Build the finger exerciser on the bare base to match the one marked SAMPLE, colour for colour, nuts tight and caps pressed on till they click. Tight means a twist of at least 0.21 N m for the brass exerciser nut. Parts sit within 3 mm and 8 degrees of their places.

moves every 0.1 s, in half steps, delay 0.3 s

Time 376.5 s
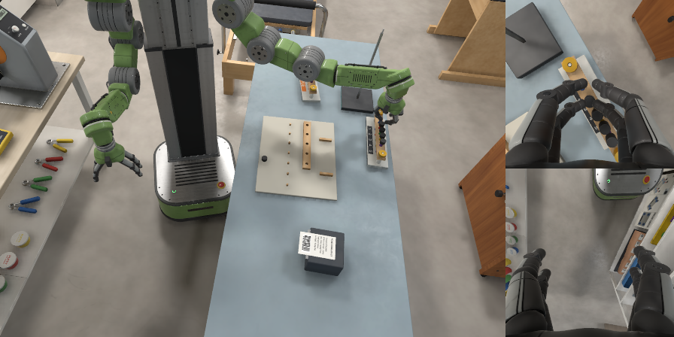C555 R397773434500600500598500518126t518426647i518574647m482574647r482426647e398733508 L647759498522594526577500437003t518509647i518490647m482489646r482511647e562709511

L497500501t500498499i500503499m500502499r500498499
L497510501t500495498i500508497m500505498r500494498
L497518501m500506498
L496520502
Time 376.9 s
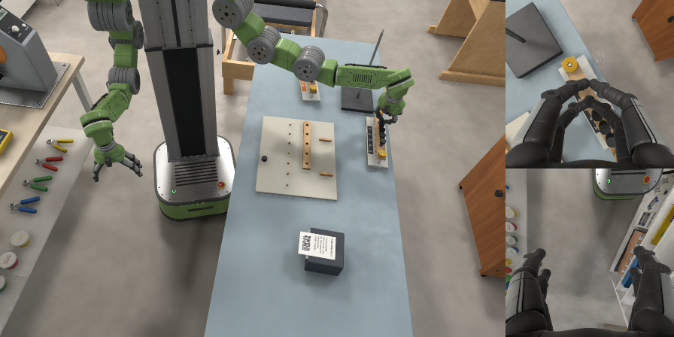C555 R397773434500600500598500518126t518426647i518574647m482574647r482426647e398733508 L647759498522594526577500437000t518506647i518493648m482493647r482507647e562709511

L496526502t500495498
hold
hold
Lt500496498i500506497m500505498
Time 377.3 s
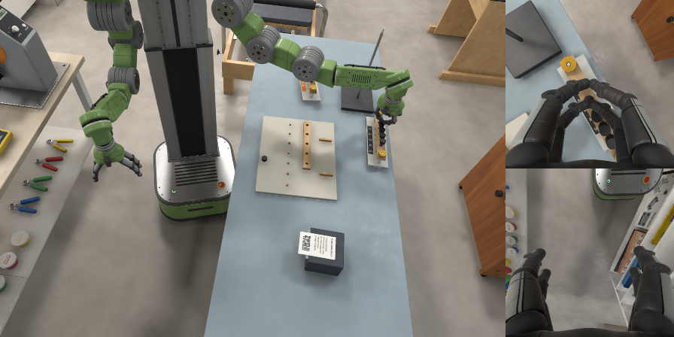C555 R397773434500600500598500518126t518426647i518574647m482574647r482426647e398733508 L647760498523594526577499437000t518505647i518493647m482494646r482506646e562710511

hold
hold
L495510504m500505499
L495492504
L496464502t500497498
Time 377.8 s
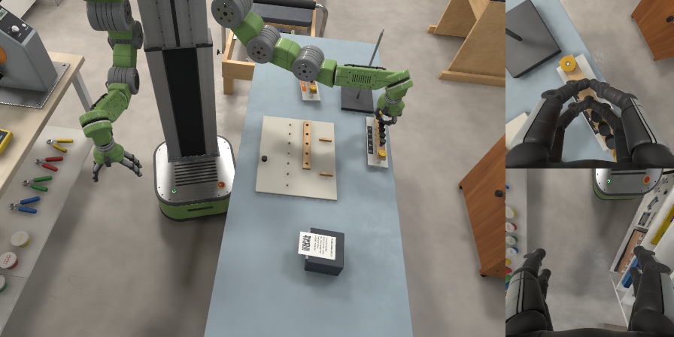C555 R397773434500600500598500518126t518426647i518574647m482574647r482426647e398733508 L647761498522594525577499436000t518505647i518493647m482493646r482506646e562710511

L494436494i500505498m500504498r500496498
L474436469502502497500t500502499i500499499m500499499r500501499
L453460441505504496500t500512500i500489500m500490500r500510500
L439492424505506498500t500518500i500483500m500484500r500516500
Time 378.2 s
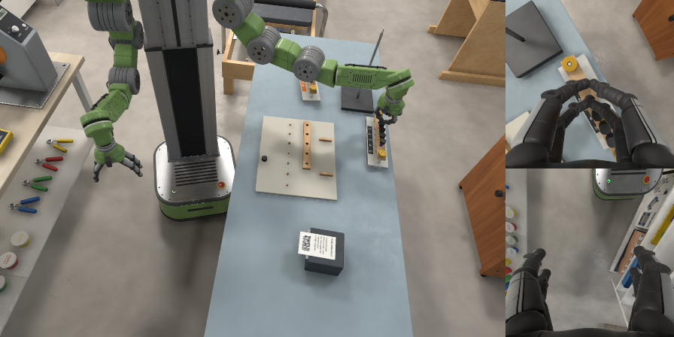C555 R398773434500600500598500518126t518426647i518574647m482574647r482426647e398733508 L647758498521594526577500436000t518505647i518493647m482494647r482506647e562709511

L434516421504508500500i500484500m500485500r500515500
L426526428500516500500i500490500m500490500r500510500
L420526434497522501500i500496500
L415526438497524505500
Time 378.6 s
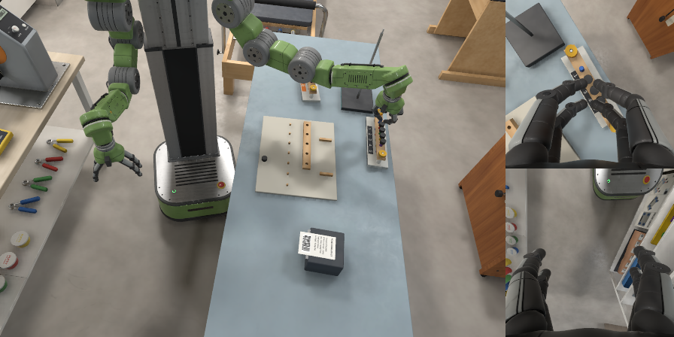C555 R397772434500600500598500518126t518426647i518574647m482574647r482426647e398733508 L639750487525593527575499434014t518516647i518486647m482486646r482513646e557708506

L414526440497526505500
L414526440497524505500t500499500
L412526441497524505500i500501500
L411522443497524505500
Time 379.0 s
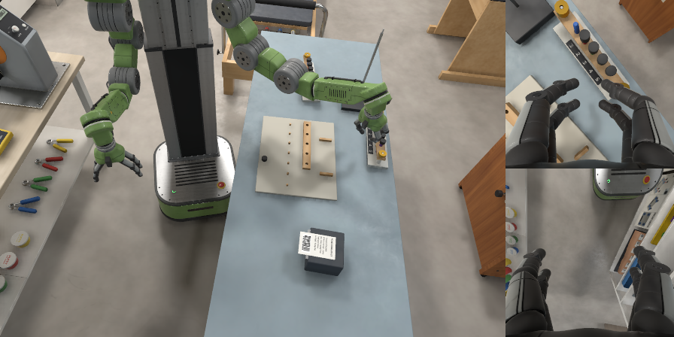C555 R397772434500600500598500518126t518426647i518574647m482574647r482426647e398733508 L622756472528593523565500424032t518524646i518476647m482477646r482523646e545717502

L408520448498524503500
L406518451500520500500
L402516454503514495500
L401514456504512493500
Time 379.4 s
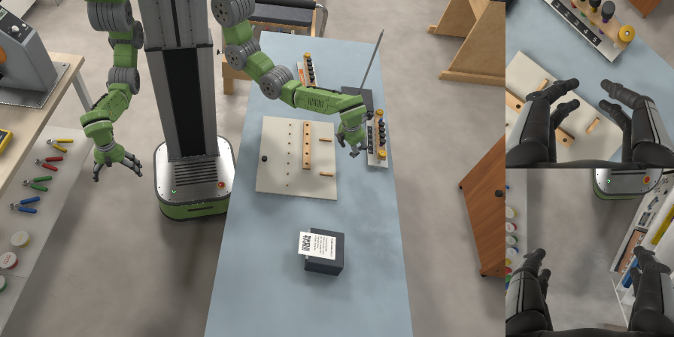C555 R397773434500600500598500518126t518426647i518574647m482574647r482426647e398733508 L601762457529595515548500412030t518523646i518477647m482477646r482523646e530725501

L401512460504512493500
L397512467505512491500
L396512476505512491500
L395512491502514492500
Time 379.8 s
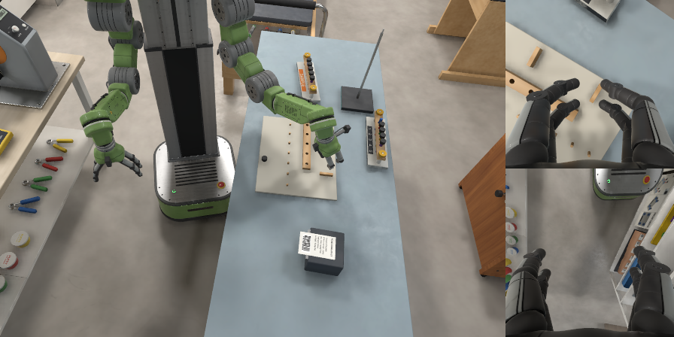C555 R397773434500600500598500518126t518426647i518574647m482574647r482426647e398733508 L580765447534593513537499407030t518523646i518477647m482477646r482523646e518730501

L395510507500516496500
L398512530501514503500
L406514548500510509500
L418514564498510512500
